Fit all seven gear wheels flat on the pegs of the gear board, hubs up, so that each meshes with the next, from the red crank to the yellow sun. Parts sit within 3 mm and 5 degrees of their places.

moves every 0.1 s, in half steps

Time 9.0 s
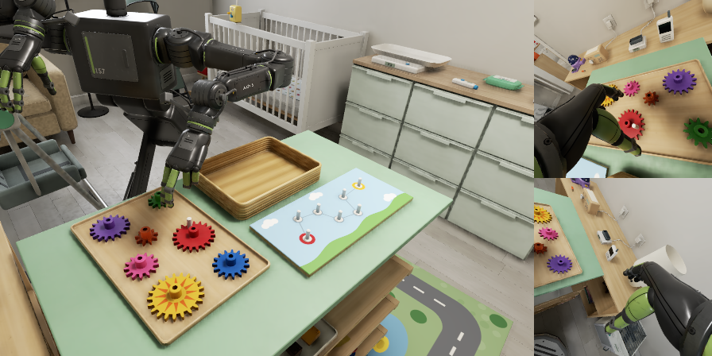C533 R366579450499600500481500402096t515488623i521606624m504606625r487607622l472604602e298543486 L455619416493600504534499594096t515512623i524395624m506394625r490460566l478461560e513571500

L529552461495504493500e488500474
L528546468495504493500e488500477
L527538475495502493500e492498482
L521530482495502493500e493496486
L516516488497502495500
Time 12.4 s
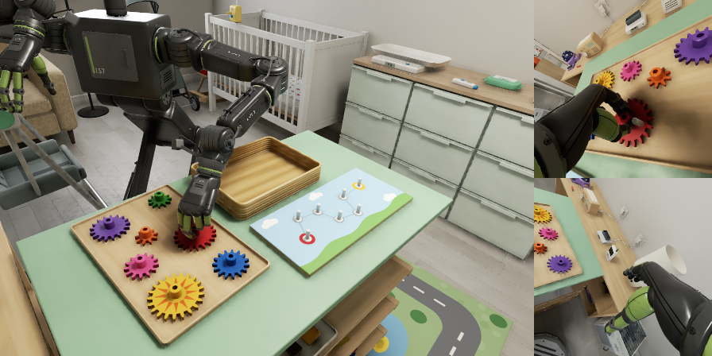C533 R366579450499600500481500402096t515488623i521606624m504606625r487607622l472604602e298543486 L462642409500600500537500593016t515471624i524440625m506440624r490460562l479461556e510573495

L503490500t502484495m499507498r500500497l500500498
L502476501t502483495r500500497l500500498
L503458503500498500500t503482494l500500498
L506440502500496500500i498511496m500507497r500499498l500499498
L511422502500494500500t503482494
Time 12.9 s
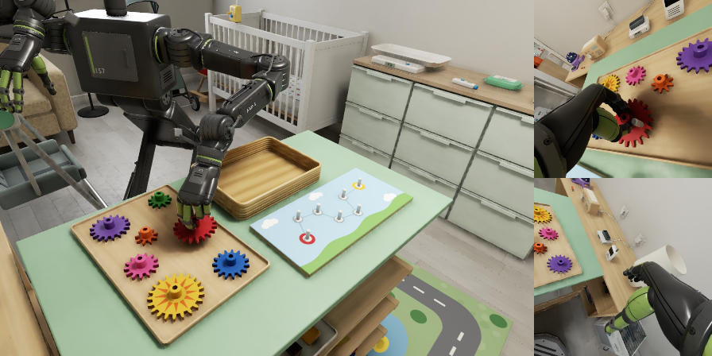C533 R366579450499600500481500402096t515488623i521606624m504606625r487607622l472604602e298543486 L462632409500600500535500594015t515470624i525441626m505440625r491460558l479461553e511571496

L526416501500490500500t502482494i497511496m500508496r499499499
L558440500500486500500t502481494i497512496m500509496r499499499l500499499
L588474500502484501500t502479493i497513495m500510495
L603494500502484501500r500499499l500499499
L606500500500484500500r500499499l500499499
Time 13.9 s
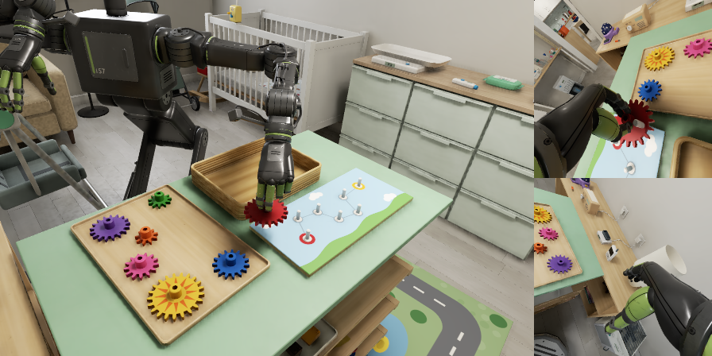C533 R366579450499600500481500402096t515488623i521606624m504606625r487607622l472604602e298543486 L508619409500600500507500600015t516471624i525442626m506440625r490458556l478458551e516567507

L603504500500484500500
L596512499500484500500
L584522499498486499500
L557536499498490499500
L531542501500494500500
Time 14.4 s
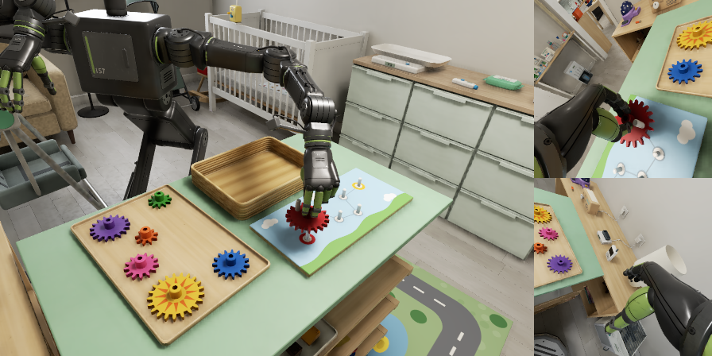C533 R366579450499600500481500402096t515488623i521606624m504606625r487607622l472604602e298543486 L530624408500600500494500600015t516471624i525442626m506440625r490458556l478458551e515569505

L514532499
L506518500
L504508501
L504504501
hold
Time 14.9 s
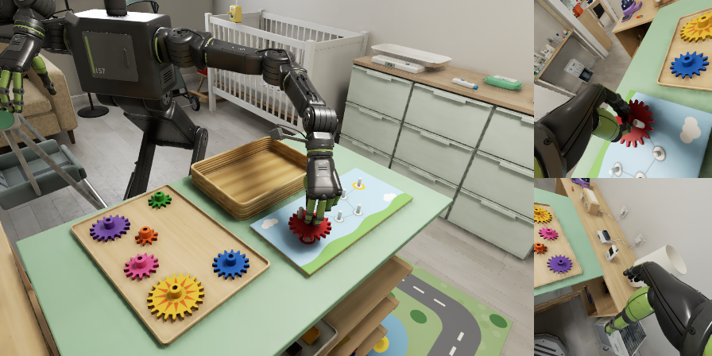C533 R366579450499600500481500402096t515488623i521606624m504606625r487607622l472604602e298543486 L532628408500600500493500600015t516471624i525442626m506440625r490458556l478458551e515570504

hold
hold
hold
L504504498
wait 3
L504504501499500502500
L503506500495500503500
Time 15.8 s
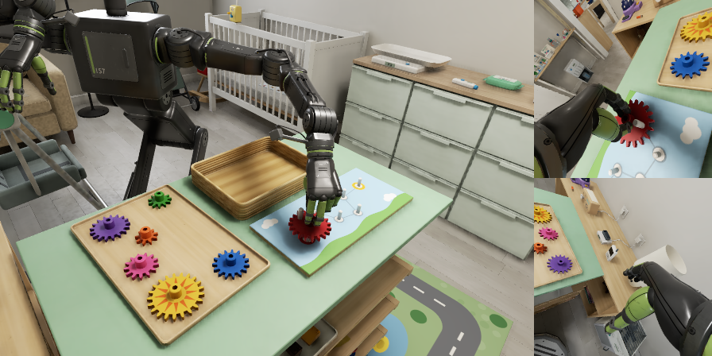C533 R366579450500600500481500402096t515488623i521606624m504606625r487607622l472604602e298543486 L532628408500600499493501600015t516471624i525442626m506440625r490458556l478458551e515570504

L503508500495500503500
L503512500
L503512500499500502500t502480493r500499500
L503514500
L504514501
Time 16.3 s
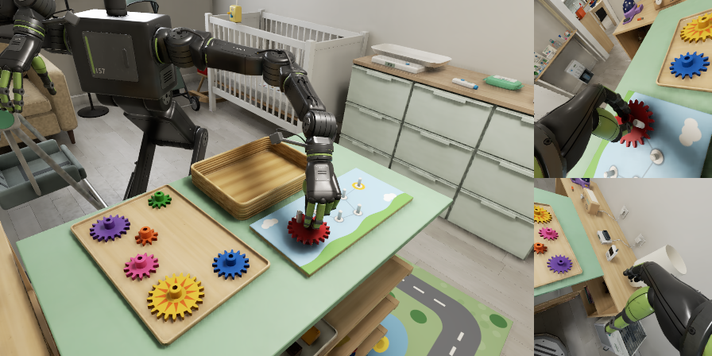C533 R366579450499600500481500402096t515488623i521606624m504606625r487607622l472604602e298543486 L531631408498600497493503600015t516471624i525442626m506440625r490457556l478458551e515570504

L504512498
L504512498
L504512501
L504512501
L504512501
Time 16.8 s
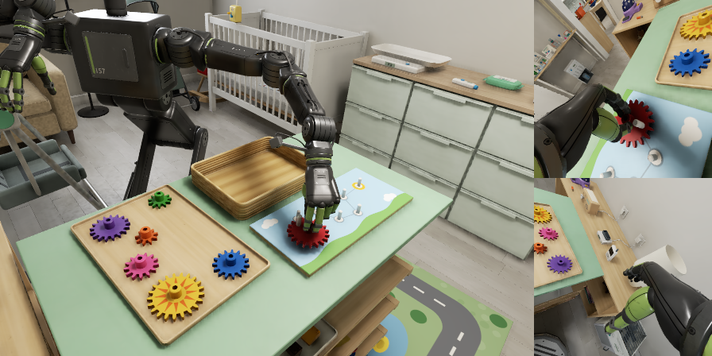C533 R366579450499600500481500402096t515488623i521606624m504606625r487607622l472604602e298543486 L531634408498600497493503600015t516471624i525442626m506440625r490457556l478458551e514571504

L506514500
L506514500
L503512500
L503512500
L506512500
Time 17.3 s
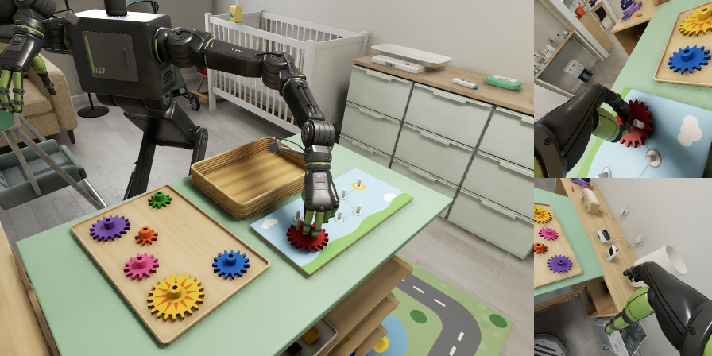C533 R366579450499600500481500402096t515488623i521606624m504606625r487607622l472604602e298543486 L531637408498600497493503600015t516471624i525442626m506440625r490457556l478458551e514572503

L506512500
L506510500
hold
L504506501
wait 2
L503504500t501489497i498507498m500505498
L504500498t500501500i500501500m500501500
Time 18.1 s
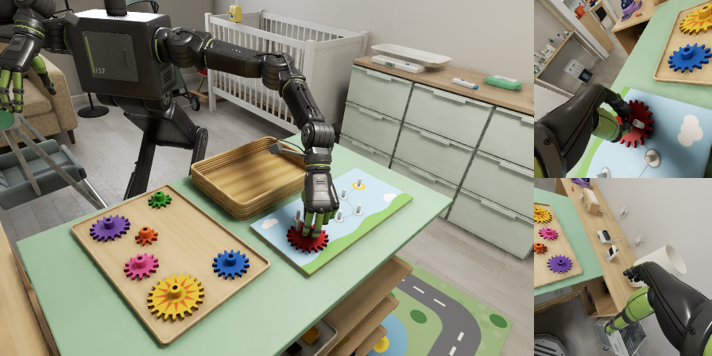C533 R366579450500600500481500402096t515488623i521606624m504606625r487607622l472604602e298543486 L531637408498600497493503600015t516471624i525442626m506440625r490457556l478458551e514572503

L506492500t500502500i500498500m500498500
L504482501t500504500i500496500m500496500
L503462503500502500500t500509500i501485499m500488500r500501502l500501501
L497448503500506500500t500520500i499477499m500477500r500502504l501502505
L473448513500512500500t500514500i499480499m500481500r500501503l500501504
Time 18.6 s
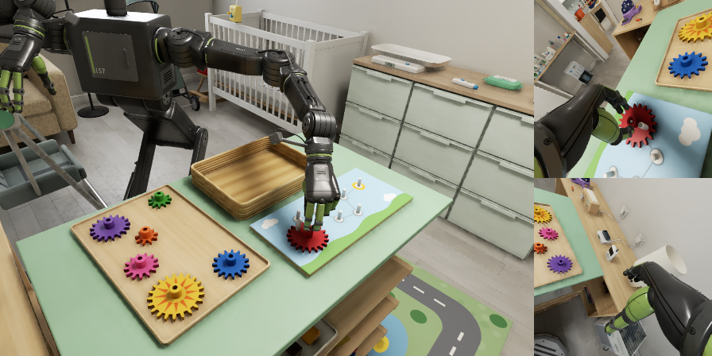C533 R366579450499600500481500402096t515488623i521606624m504606625r487607622l472604602e298543486 L531629408499600497495503600039t515482624i525428625m507427625r490458558l478460552e515570505

L443458522500520500500i499489500m500489500r500501506l501502504
L424474529500526500500l501501504
L413494533501532498500r500501505l501501504
L410504533501534498500r500500502
L412504534500532500500r500500502
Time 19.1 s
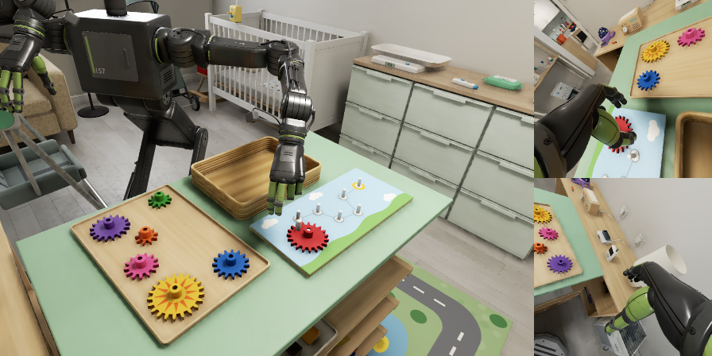C533 R366579450499600500481500402096t515488623i521606624m504606625r487607622l472604602e298543486 L509623416500600498520502598059t515490624i524417625m507416625r490460565l479461559e518566514

L412502534502532501500l500500501
L410502533502532501500i499500500
L410504533500532500500
L412504534500534500500
L412502534502534501500
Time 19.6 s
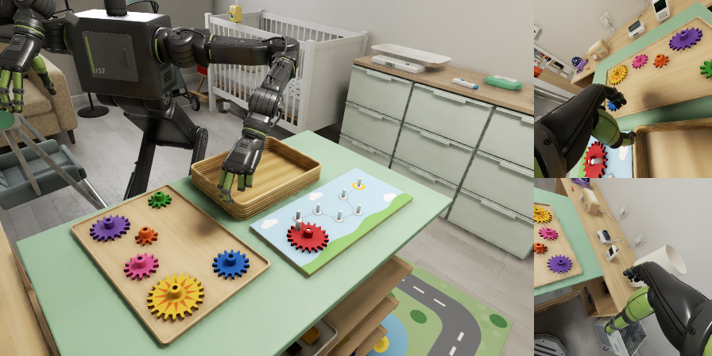C533 R366579450499600500481500402096t515488623i521606624m504606625r487607622l472604602e298543486 L484623425499600498549502587059t515490624i523417625m507416625r490460566l479461560e519564517

L410502533503532500500
L410502533501532498500
L410502533500532500500
L410502533500532500500
L412502534502532501500
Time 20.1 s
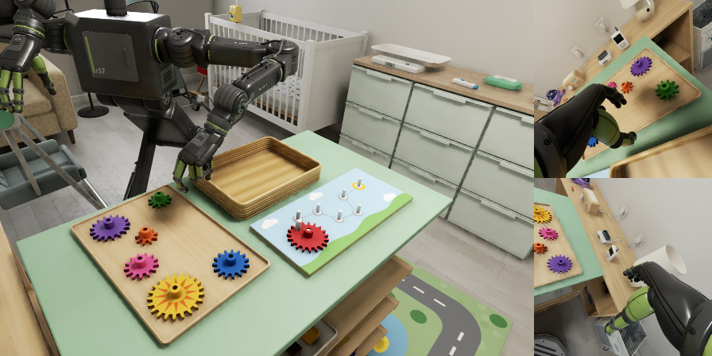C533 R366579450499600500481500402096t515488623i521606624m504606625r487607622l472604602e298543486 L458623434500600499573501568059t515490624i523417625m507416625r490460566l479461560e518566513

L412504534502532501500
L413508533501532498500e484518449
L423524528501526498500e481516446
L438540523500518500500
L463548515
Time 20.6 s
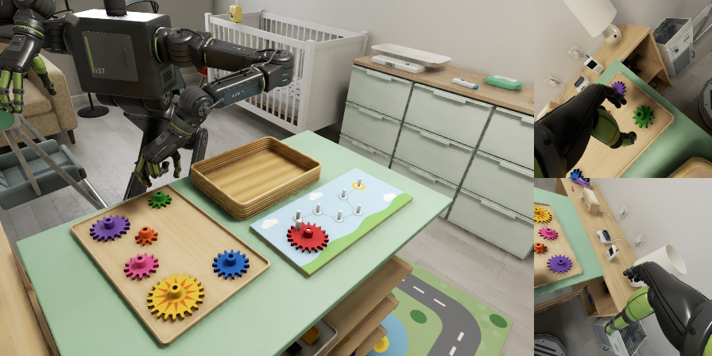C533 R366579450499600500481500402096t515488623i521606624m504606625r487607622l472604602e298543486 L435628442501600500588499547059t515490624i523417625m507416625r490460566l479461560e514571502

L488548508
L500534503
L502520501
L503508500
L503502500500502500500
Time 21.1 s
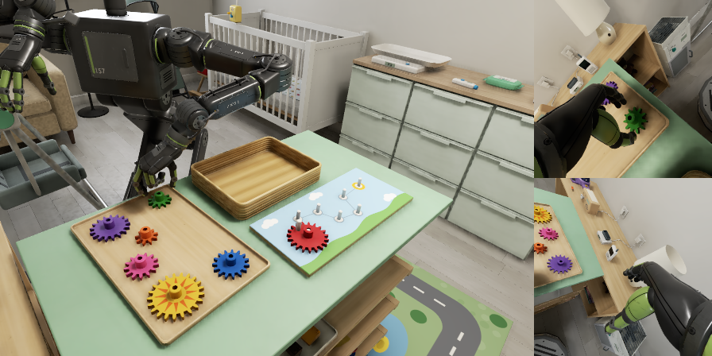C533 R366579450499600500481500402096t515488623i521606624m504606625r487607622l472604602e298543486 L433636443501600500589500546059t515490624i523417625m507416625r490460566l479461560e513573500

hold
hold
hold
L503516500t500487500i500512500m500512500
L503530500
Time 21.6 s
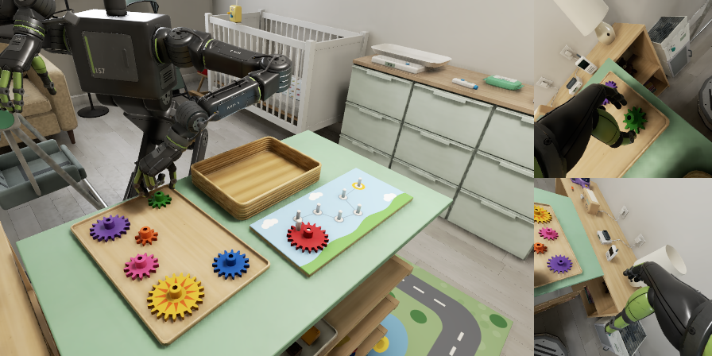C533 R366579450499600500481500402096t515488623i521606624m504606625r487607622l472604602e298543486 L433638443501600500589499546047t515484624i523423625m507422626r490460566l479461560e513573500

L503532500t500488500i500512500m500512500
L503524500t500491500i500512500m500512500
L504514501t500491500i500512500m500512500
L504506501t500491500i500505500m500506500
Lt500495500i500503500m500502500
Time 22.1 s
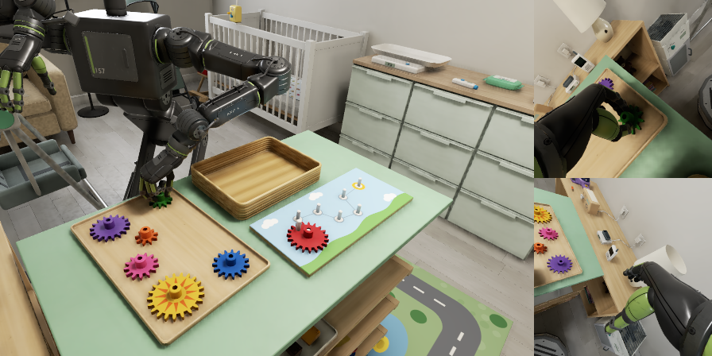C533 R366579450499600500481500402096t515488623i521606624m504606625r487607622l472604602e298543486 L433642443501600500589499546019t515471625i524436626m507437626r490460566l479461560e512575499

Lt500495498i499504498m500503498r500500499l500499499
Lt501488496i499510497m499508496r500500497l501500498
Lt502481493i498512496m499511495l501500497
Lt502485495i499509497m499506497r500500497l501499497
Lt502487496i499510497m500505499r500500497l501500497
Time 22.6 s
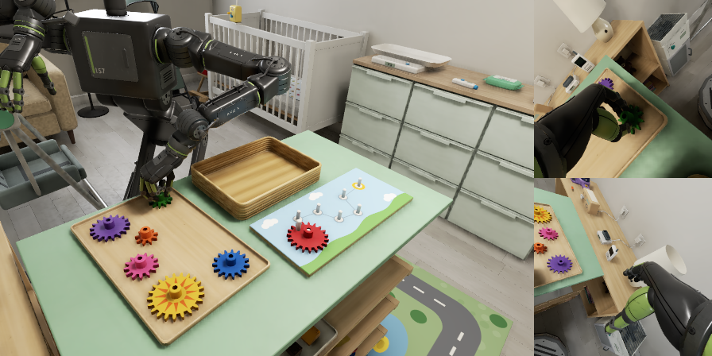C533 R366579450499600500481500402096t515488623i521606624m504606625r487607622l472604602e298543486 L433642443501600500589499546015t515470623i524438625m506441624r490460562l479461556e512575499

L502498501r500500497l501500498
L502490501i498510497r500500497l500500498
L504476501r500500497l500500498
L504458501500496500500
L504442501499492502500r500499498l500499498
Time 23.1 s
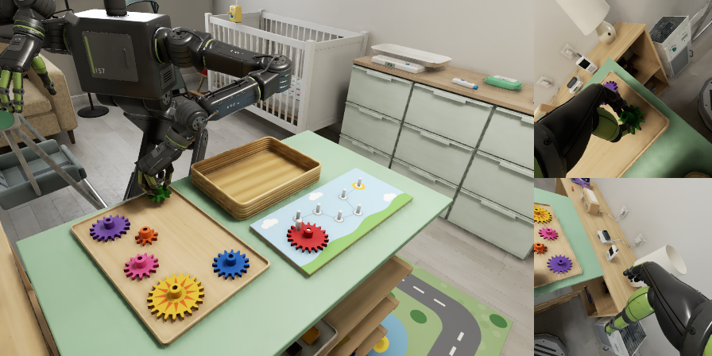C533 R366579450499600500481500402096t515488623i521606624m504606625r487607622l472604602e298543486 L433635443501600500588500548016t515470623i524438625m506441625r490460558l479461553e513573500

L507430501499484502500
L516428500502476501500
L538442496502470501500r499499499l500499499
L559462493500468500500
L573482489500466500500
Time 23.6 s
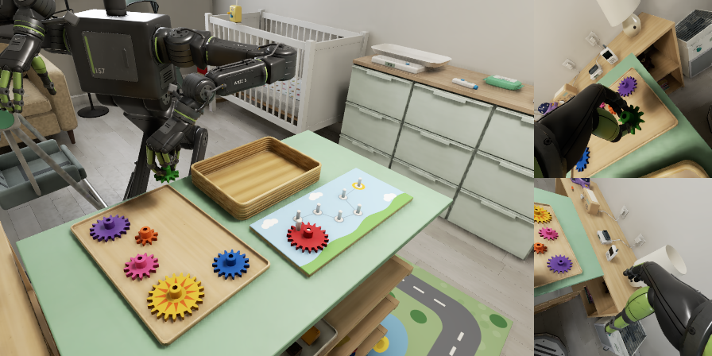C533 R366579450500600500481500402096t515488623i521606624m504606625r487607622l472604602e298543486 L442619441500600500573500568016t515470623i524438625m506441625r490458557l478459551e516568508

L580498487502466501500m500504498r500499499l500499499
L581504486502466501500
L580502487500464500500
L581502489500464500500
L581502489500466500500
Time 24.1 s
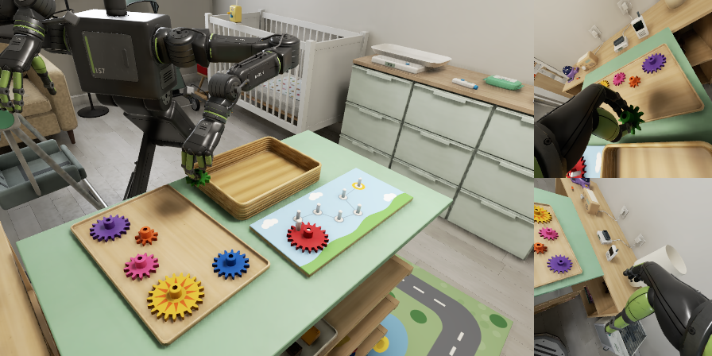C533 R366579450500600500481500402096t515488623i521606624m504606625r487607622l472604602e298543486 L464619438499600500546500589016t515470623i524438625m506441624r490457556l478458551e519563520

L580502487500466500500
L580502487500466500500
L581502489500466500500e503500518
L581502489500464500500
L581502486500464500500
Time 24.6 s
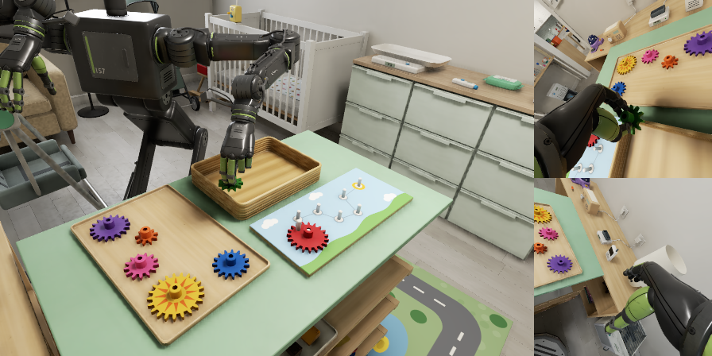C533 R366579450499600500481500402096t515488623i521606624m504606625r487607622l472604602e298543486 L485619434499600500514500599016t515470623i524438625m506441624r490457556l478458551e520561527

L580504487500466500500
L580502487500466500500
L581500489500466500500
L581502489500464500500
L580502487500464500500
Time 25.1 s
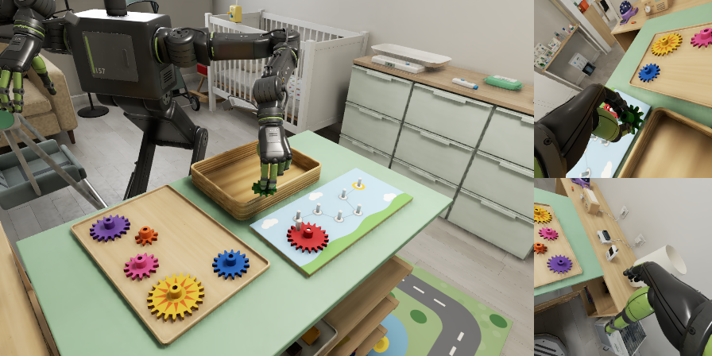C533 R366579450499600500481500402096t515488623i521606624m504606625r487607622l472604602e298543486 L507620430499600500480500598016t515470623i524438625m506441624r490457556l478458551e520560528

L580504487500466500500
L580506487500466500500i498511496m500503499
L574516488500468500500
L567530490500470500500
L548542494500478500500t503484495i498512496m500505498
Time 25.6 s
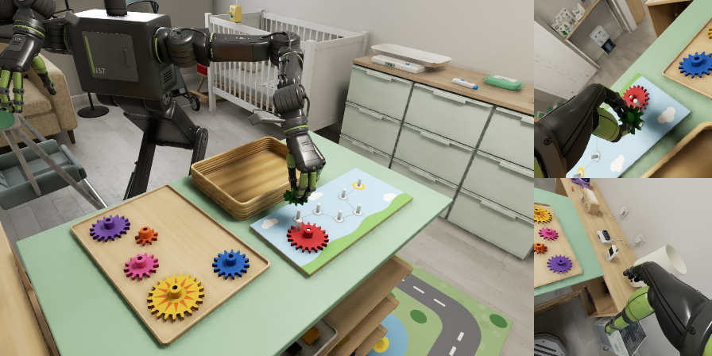C533 R366579450499600500481500402096t515488623i521606624m504606625r487607622l472604602e298543486 L526624427499600500452499588016t515470624i524438625m506441625r490457556l478458551e520562524

L524544497500488500500t503485496i498511497m500504499
L508534499498494499500t503487496m500503499
L503520500
L502508501500500500500
hold
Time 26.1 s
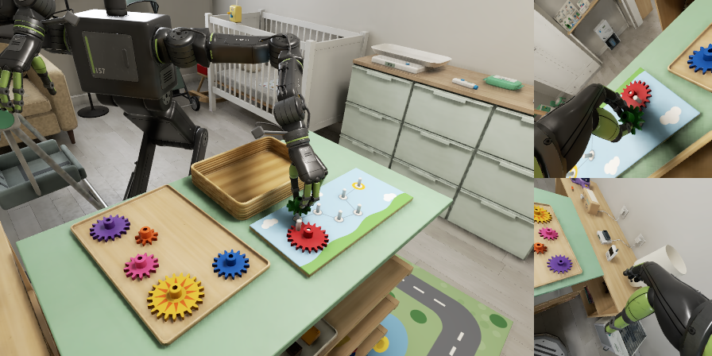C533 R366579450500600500481500402096t515488623i521606624m504606625r487607622l472604602e298543486 L528630426499600500448500586016t516470624i523438626m506441625r490457556l478458551e519563521

hold
hold
L503504503498502496500
L502508504497502495500
L502512504498502496500
L503512503t501487496
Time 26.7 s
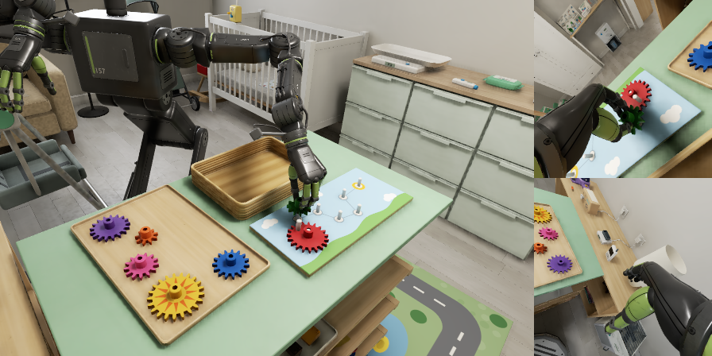C533 R366579450500600500481500402096t515488623i521606624m504606625r487607622l472604602e298543486 L528631427502600499450502586016t516470624i523438626m506441625r490457556l478458551e519562522

L503512500
L503512500
L503512500
L503512500
L503514503
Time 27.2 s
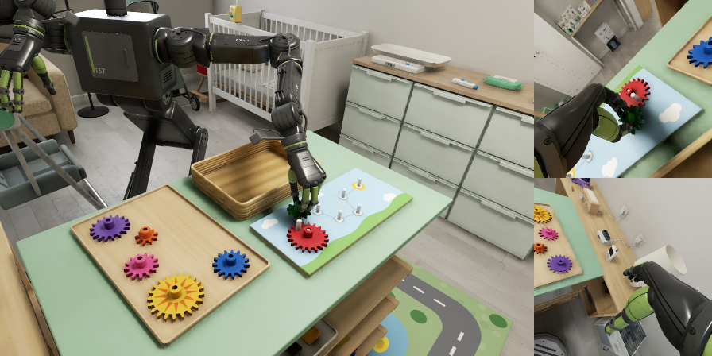C533 R366579450499600500481500402096t515488623i521606624m504606625r487607622l472604602e298543486 L528634427503600499450503586016t515470624i523438626m506441625r490457556l478458551e519563521

L503512503
L504512501
L503514500
L502512501
L502512501
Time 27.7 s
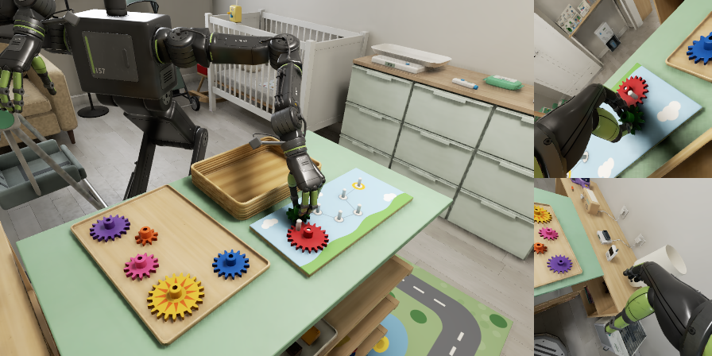C533 R366579450499600500481500402096t515488623i521606624m504606625r487607622l472604602e298543486 L528637427503600499450503586016t515470623i523438626m506441625r490457556l478458551e519563520

L503512500
L504514501
L503512503
L502512501
hold
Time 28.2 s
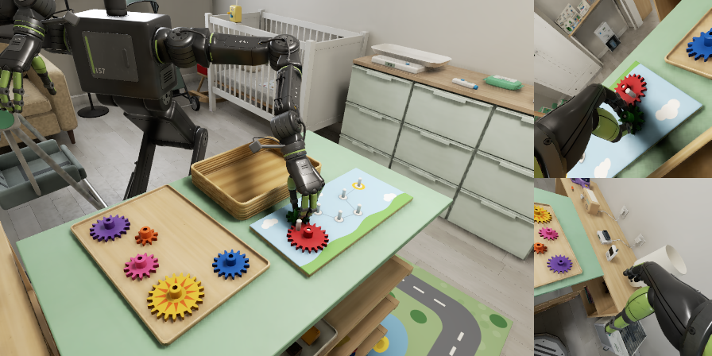C533 R366579450499600500481500402096t515488623i521606624m504606625r487607622l472604602e298543486 L528639427503600498450503586016t515470623i523438626m506441625r490457556l478458551e519564519

L503506500500500500500t502486496i498512496
Lt502483495i498513495m500504499
L503506503t503481494i498514494m500505498
L503506503t502485496i498511496m500504499
L503504503t501495499i499504499m500501499
L504500501t500501500i500499500m500499500
